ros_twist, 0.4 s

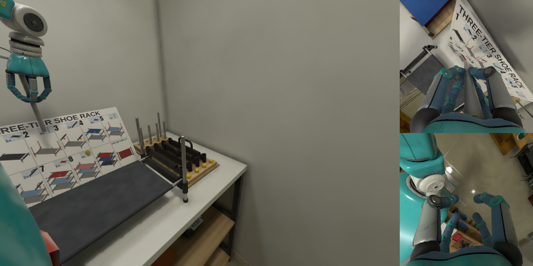R -86 -306 709, -1 -19 -98, -100 0 1, 40, tips 0 -27 123, 27 0 123, 0 27 123, -27 0 123. L 129 763 353, -21 16 -96, -10 98 18, 6, tips 0 12 122, 9 0 121, 0 -7 120, -9 0 121. Base. Head 43 23. Camera 140 63 437, 68 63 -39, 68 -73 0

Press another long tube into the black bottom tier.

right_twist: {linear: {x: 0.000, y: 0.000, z: 0.000}, angular: {x: 0.00, y: 0.00, z: 0.00}}
right_gripper: {position: 0.040}
right_thumb: {thumb_x: 0.000, thumb_y: 0.000, thumb_z: 0.000}
right_index: {index_x: 0.000, index_y: 0.000, index_z: 0.000}
right_middle: {middle_x: 0.000, middle_y: 0.000, middle_z: 0.000}
right_ring: {ring_x: 0.000, ring_y: 0.000, ring_z: 0.000}
left_twist: {linear: {x: 0.000, y: 0.000, z: 0.000}, angular: {x: 0.00, y: 0.00, z: 0.00}}
left_gripper: {position: 0.000}
left_thumb: {thumb_x: 0.000, thumb_y: 0.000, thumb_z: 0.000}
left_index: {index_x: 0.000, index_y: 0.000, index_z: 0.000}
left_middle: {middle_x: 0.000, middle_y: 0.000, middle_z: 0.000}
left_ring: {ring_x: 0.000, ring_y: 0.000, ring_z: 0.000}
cmd_vel: {linear: {x: -0.218, y: 0.000}, angular: {z: -0.028}}
head: {pan: 0.00, tilt: 0.00}
